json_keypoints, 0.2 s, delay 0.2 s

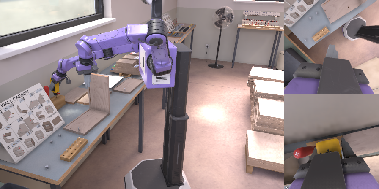R 723 -232 957, 47 -26 -84, -51 -86 -1, 59. L 457 277 1172, 5 -16 -99, -96 -29 0, 0. Base. Camera 371 1486 1663, -15 -90 -42, -99 16 1
{"right": {"points": [666.6, -200.5, 1057.9, 742.4, -198.1, 957.0, 702.6, -266.0, 956.1]}, "left": {"points": [450.8, 296.6, 1289.9, 447.6, 274.5, 1171.5, 466.7, 280.3, 1171.6]}, "base": [0.0, 0.0, 0.000]}

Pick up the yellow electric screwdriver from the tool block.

{"right": {"points": [666.4, -200.2, 1058.8, 736.9, -207.1, 957.9, 708.1, -256.3, 957.2]}, "left": {"points": [450.7, 296.5, 1289.7, 447.5, 274.5, 1171.4, 466.6, 280.3, 1171.5]}, "base": [0.1, 0.0, 0.000]}
